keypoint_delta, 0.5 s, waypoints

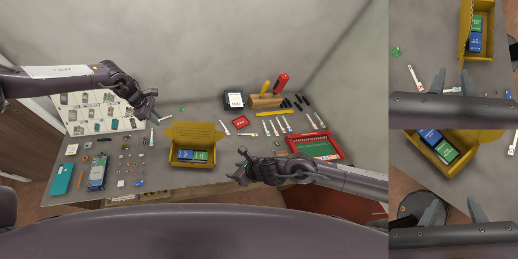R 166 651 211, -32 89 31, 70 0 72, 54. L -164 583 424, 42 91 -4, -9 0 -100, 29. Base. Head 0 57. Camera 1580, 0 84 54, 100 0 0

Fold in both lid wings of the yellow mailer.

R500500500 L500500500500500500500499500 B500507479 E501500
